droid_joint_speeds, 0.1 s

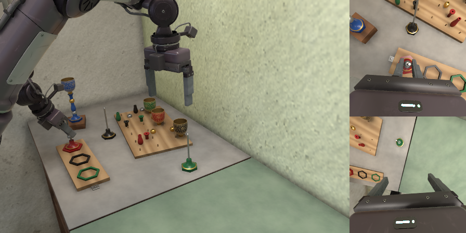R joints 147 28 -144 87 -75 49 132, 527 -263 1111, 0 0 -100, 0 -100 0, 110. L joints 113 53 -125 127 -55 -28 -27, 483 187 896, 51 -4 -86, -7 -100 0, 21. Torso joints 688. Base. Camera -41 -788 1406, 68 61 -42, 65 -76 -6

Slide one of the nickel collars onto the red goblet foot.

[0.01, -0.01, 0.00, -0.01, -0.01, 0.01, -0.01, 0.00, -0.08, -0.03, -0.04, -0.06, 0.10, -0.06, -0.06, 0.86, -0.006, 0.000, 0.000, 0.00]
